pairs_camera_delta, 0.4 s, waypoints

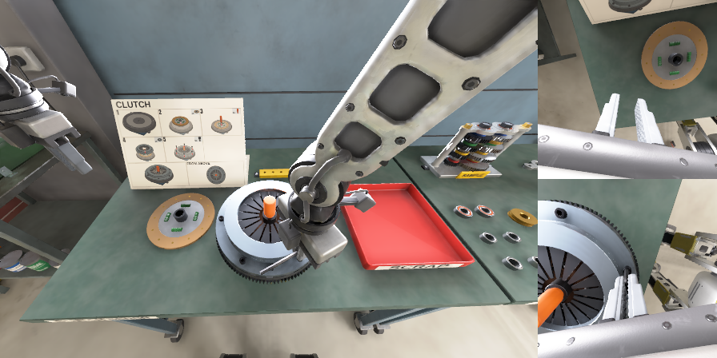R 61 140 350, 0 71 71, 46 63 -63, 5. L -419 -29 393, 0 71 70, 94 24 -25, 24. Base. Head 0 45. Camera 490, 0 -71 -71

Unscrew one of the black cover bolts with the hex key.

R: position x=+0 y=-2 z=-3 rotation rx=+0.0 ry=+0.7 rz=+1.4 grip=-5 | L: position x=+0 y=+0 z=+0 | base forward=+0 left=+0 turn_left=+0.0
